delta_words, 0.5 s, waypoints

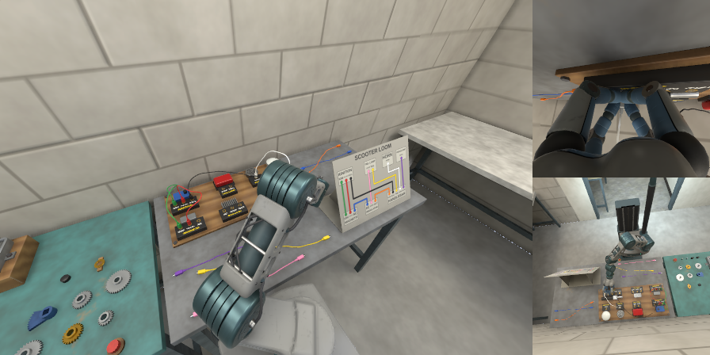R 103 656 653, -12 68 72, -80 -50 34, 9, tips 0 -9 151, 8 0 151, 0 18 156, -15 0 155. Base. Head -28 42. Camera 1555, 0 67 74, 100 0 0

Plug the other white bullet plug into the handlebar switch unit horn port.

R right 0 close 9t500510493i480500485m500467477r529500480 B500500500
